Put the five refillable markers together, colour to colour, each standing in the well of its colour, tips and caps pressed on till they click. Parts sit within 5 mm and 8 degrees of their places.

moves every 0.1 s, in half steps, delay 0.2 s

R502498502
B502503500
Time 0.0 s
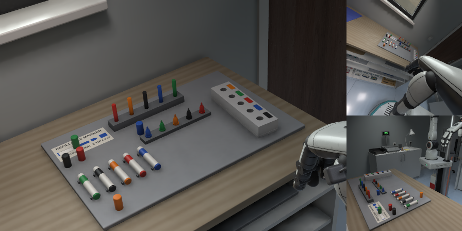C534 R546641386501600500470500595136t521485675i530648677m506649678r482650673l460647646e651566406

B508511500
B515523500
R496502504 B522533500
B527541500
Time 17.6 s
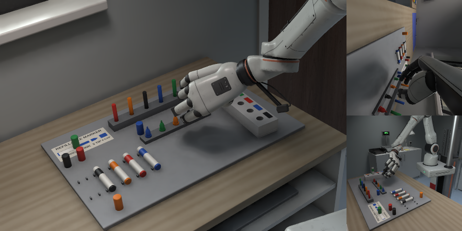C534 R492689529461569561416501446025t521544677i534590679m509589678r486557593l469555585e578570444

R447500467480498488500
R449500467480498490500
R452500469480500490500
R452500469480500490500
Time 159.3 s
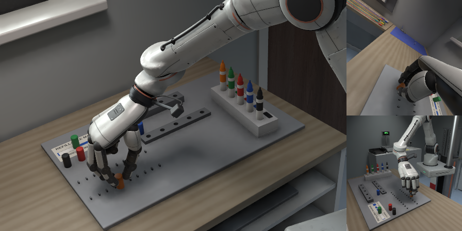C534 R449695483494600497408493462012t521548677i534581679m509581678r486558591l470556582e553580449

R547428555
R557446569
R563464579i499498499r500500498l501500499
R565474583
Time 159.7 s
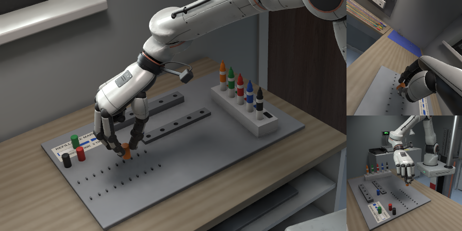C534 R460679496493600497408492462012t521548677i534581679m509581678r486558590l470556581e560576449

R565480583
R567482585
R567482583
R567480585
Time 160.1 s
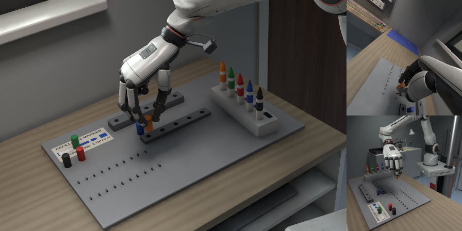C534 R473675514493600497408492462012t521548677i533581678m509581678r486558589l470556580e564577455

R567480585
R567484583
R567482581
R567482581
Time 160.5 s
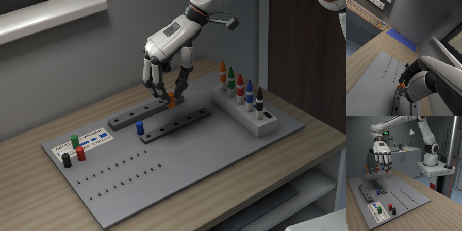C534 R487671532493600496408492462012t521548677i533581678m509581678r486558589l470556580e567581463

R567480583
R565482583
R565482581
R565484581
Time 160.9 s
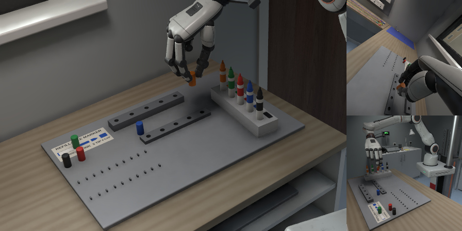C534 R502666550493600496408492461012t521548677i533581678m509581678r486558589l470556580e570587473

R565484581
R563488579
R553496565
R539504549
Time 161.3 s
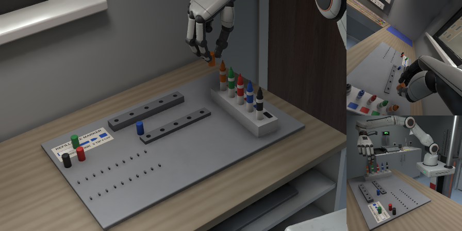C534 R514663566493600497408492461012t521548677i533581678m509581678r486558589l470556580e573597486

R520504526
hold
hold
hold
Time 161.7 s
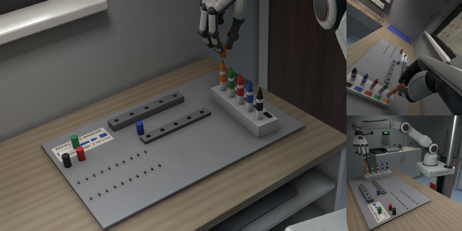C534 R519664573493600496408492462012t521548677i533581678m509581678r486558589l470556580e575604492

R500512500
R498524502
R498528500
R500524498
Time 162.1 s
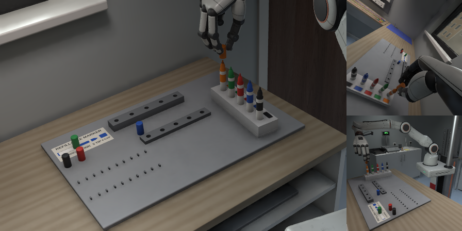C534 R519667573494600497408493461012t521548677i533581678m509581678r486558589l470556580e575605492

R502520496500500502500
R502520498
R502518498
R500514498
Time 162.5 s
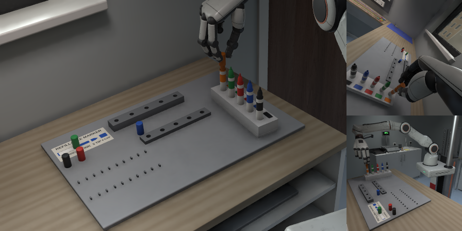C534 R519673573493600496408492462012t521548677i533581678m509581678r486558589l470556580e575605492

R502506498
hold
R502498498
hold
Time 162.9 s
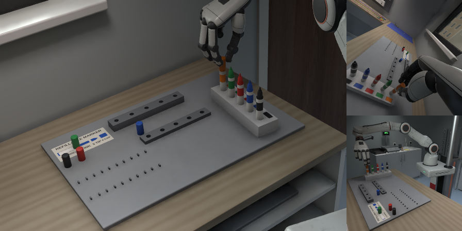C534 R519674573493600496408492462012t521548677i533581678m509581678r486558589l470556580e575605492

Rt501506498m500497499
R502500498t502514496i499494498m499493497l500500499
R502502498t502523492i498490496m499489495r500501497l500501497
R502506498t503527490i498487495m499487494r500501496
R500510498t502524492i498489496m499489495r500501496l501501497
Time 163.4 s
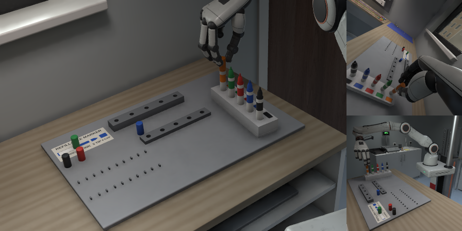C534 R519674573493600496408492462010t522549677i533580678m509581678r486558588l470556580e575605492

R502514498t502524491i498488495m499488494r499501496l501501497
R502518498t502525491i497488495m500487494r499501496l500501497
R502520498l500501497
R502520498t501524491r500502497l500501498
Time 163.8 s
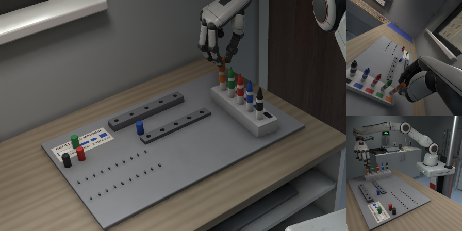C534 R519675573492600497408492462007t522551676i534579677m508580677r486559582l470558575e575605492

R502520498t502525491
R502518498
R502510496
R502502496
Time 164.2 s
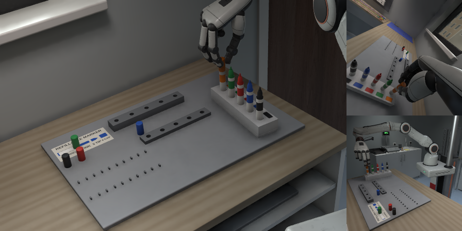C534 R518676573492600497408492462007t523551676i534579677m509580677r486561580l469559573e575606492

R502492496
R502486498
R502486498t501523492i498490496m499489495l500500499
Rt500518494i498492497m499491496r499501499
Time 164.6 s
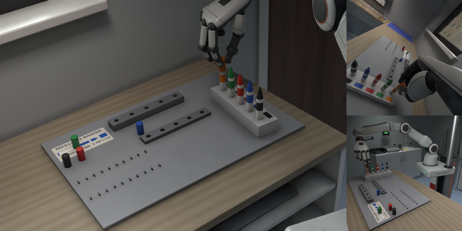C534 R519674573493600496408492462008t523551676i534579677m509580678r486561580l469559573e575605492

hold
hold
R502504498t500509497i499496498m500496498
R502508498t500501500i501500500m501500500r501500500
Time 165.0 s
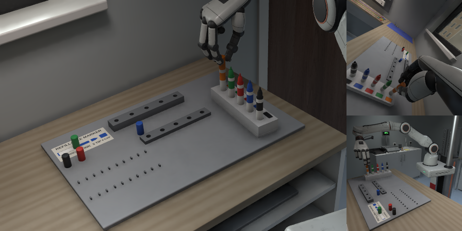C534 R519674573493600496408492462008t523551676i534580677m508580678r485561579l468560572e575605492

R502508498t500499500i500501500m500501500
Rt500499500i500501500m500501500
Rt500498500i499502500m500502500
R500498498t500498500i500503500m500503500r499500500
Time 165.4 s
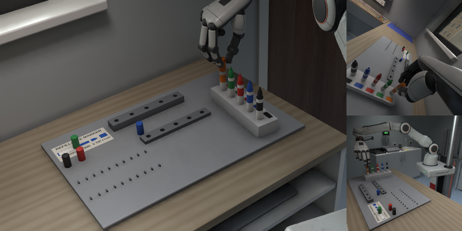C534 R519675573493600496408492462012t523549676i534581678m509582678r486561579l468560572e575605492

R500496498t499493500i500509500m500509500r499498505l501497503
R500490498t499494500m500507500l501497507
R500466496t499497500r500496506l501498505
R494444492r500498507l501499503
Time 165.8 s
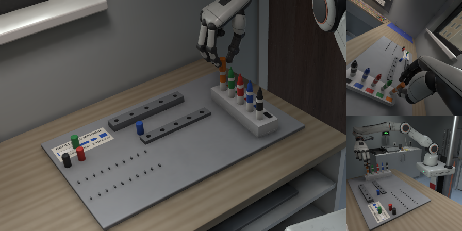C534 R519675573493600496408492462026t522543677i534589678m509590678r486559583l469557575e575605492

R472454478502504498500r500499506l501499506
R445480465500510498500r500500506
R423500451500514500500r500500503l501500505
R415510445500516500500t500499500r500500502
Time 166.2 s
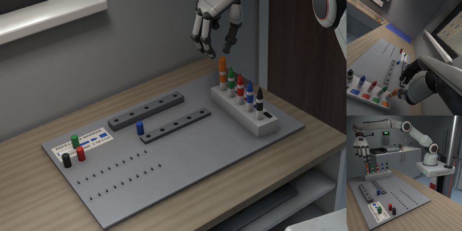C534 R512666569493600497407493465027t521542677i534591678m509591678r486557591l470555582e573600488

R413514443502516500500r500500501
R411514443502516502500
R411514443502516502500
R409514441502516502500
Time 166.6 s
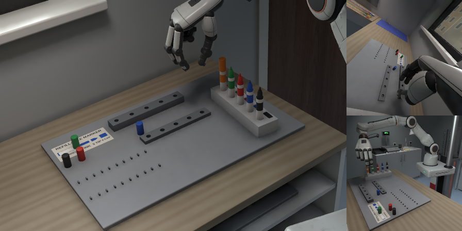C534 R491670556494600497403493478028t521541677i534591678m509591678r486557593l470555585e567592478

R411514443502516502500
R411514441502518502500
R411516441502518502500
R413514443502516502500
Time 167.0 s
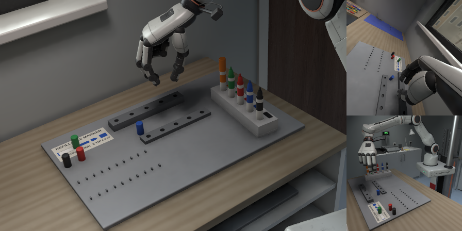C534 R471674544494600498401494491028t521541677i534591678m509591678r486557593l470555585e561587470

R411514443502516502500
R409514443502516502500
R413514443502516502500
R411516441500518502500
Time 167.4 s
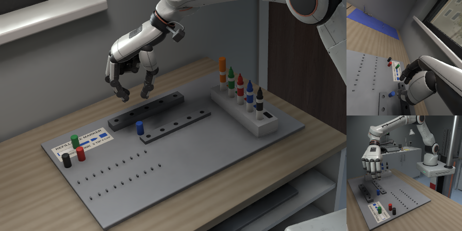C534 R454677534495600499400495501028t521541677i534591678m509591678r486557593l470555585e555586463

R411516443502518502500
R411514443502516502500
R409514443502516504500
R411518445502516504500
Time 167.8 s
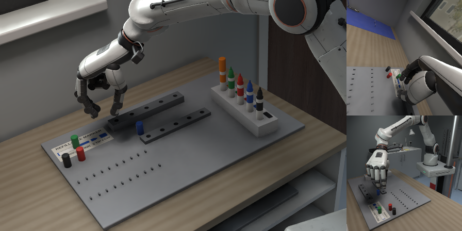C534 R434681523495600500401495514028t521541677i534591678m509591678r486557593l470555585e546588459

R415532445502516502500
R423546451502516502500
R447556465502512502500
R474554482502508502500
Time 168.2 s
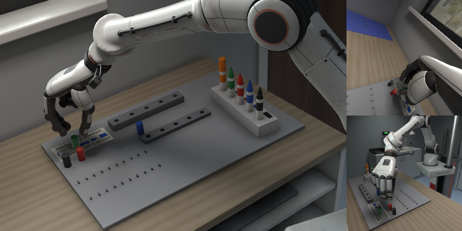C534 R415688512495600501404495526028t521541677i534591678m509591678r486557593l470555585e536595455

R492532492
hold
hold
R502498500
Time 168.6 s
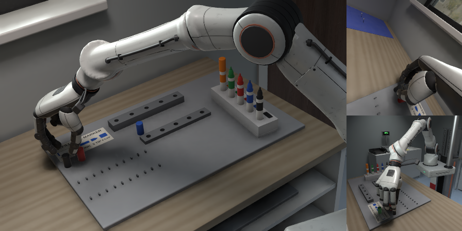C534 R412696510495600502405495530028t521541677i534591678m509591678r486557593l470555585e532598454

R502502500
R504508500500500502500
R506516500
R506522500500500502500
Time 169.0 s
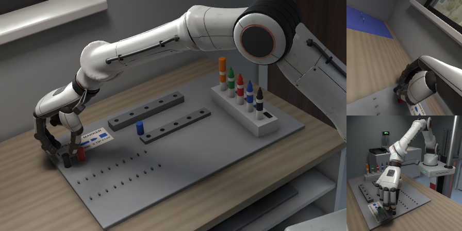C534 R412697510494600502405494530028t521541677i534591678m509591678r486557593l470555585e532598455

R504522498t500503500i499498500m500497500
R502516498t500505500i499496500m500495500
R500508498m500495500
R502504498t500504500i500496500m500495500
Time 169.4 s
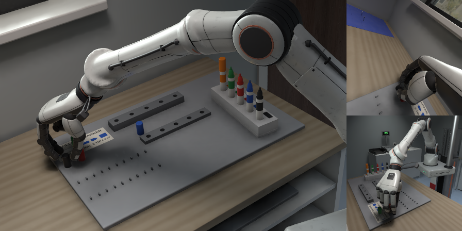C534 R412702510494600501405494530021t522545677i533588678m509587678r486557593l470555585e531599455

Rt500504500i500496500m500495500
Rt500504500i500496500m500495500
R502498500t500504500i500496500m500495500
Rt500499500i500496500m500499500
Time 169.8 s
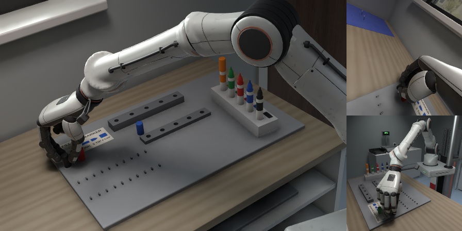C534 R412703510494600502405493530013t522548677i533584678m509581678r486557593l470555585e531599455

Rt500503499i500500499m500499499r500500499l500500499
Ri500501500r500501498l500500498
Rr500501497l500501497
R504480498r500501497
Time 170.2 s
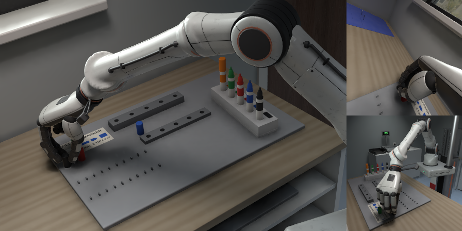C534 R412703510494600502405494530012t522549677i534584678m509581678r486557592l470556583e531599455

R504450500
R518422504
R540412507500498500500
R564422511500496500500i500499499r500500499l501500499
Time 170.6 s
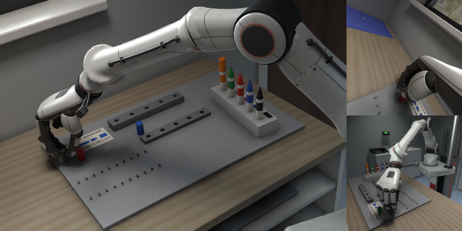C534 R413694510493600502405493530012t522549677i534584678m509581678r486558590l469556582e534595454

R586438515500496500500
R602458516498496500500
R606472518498494498500
R606482518
